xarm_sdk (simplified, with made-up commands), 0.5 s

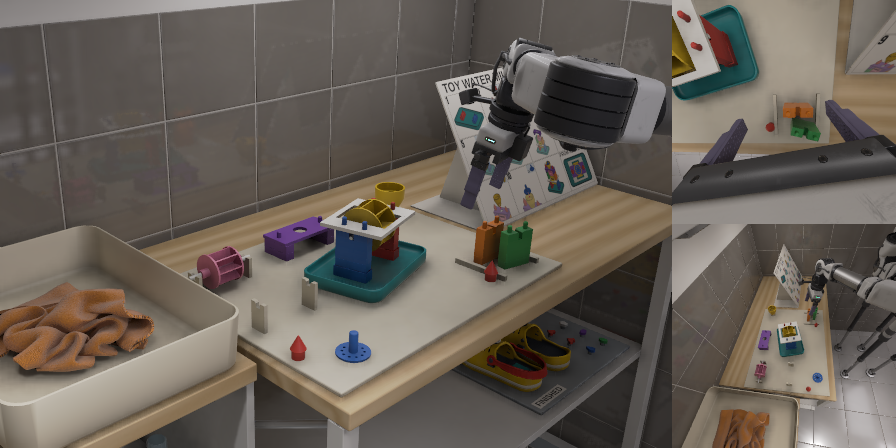R 599 50 140, 23 2 -97, 10 -99 0, 110. Base. Camera 28 1183 590, 57 -73 -38, -78 -62 2
arm.set_servo_cartesian([599.1, 49.6, 139.6, -179.9, -13.4, 5.8])
arm.set_gripper_position(850)
base.move(0.0, 0.0, 0.0)

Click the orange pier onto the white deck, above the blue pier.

arm.set_servo_cartesian([587.5, 28.6, 111.7, -180.1, -12.6, -6.2])
base.move(0.0, 0.1, 0.0)
